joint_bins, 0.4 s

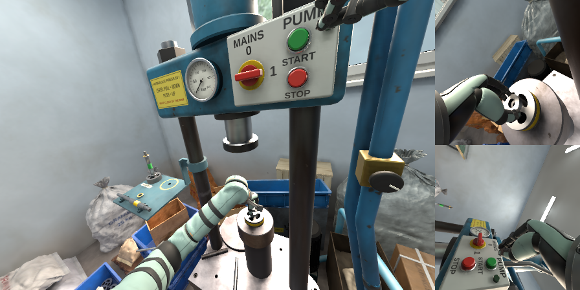R joints 109 37 -23 108 86 -56 -6, 409 95 1364, 68 69 -23, -52 68 52, 0, tips 12 33 104, 18 40 105, 4 40 105. L joints 41 44 -6 102 64 -107 66, 596 333 827, 0 0 -100, -98 -19 0, 30, tips 13 -18 104, 18 -61 105, 3 -60 105. Torso joints 158. Base. Head 43 10. Camera 196 65 1311, 66 67 -34, 66 -73 -16

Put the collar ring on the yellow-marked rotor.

128 128 128 128 128 128 128 0 128 128 128 128 128 128 128 128 128 126 127 127 127 125 132 126 47 128 128 128 128 128 128 128 128 128 128 128 128 128 128 128
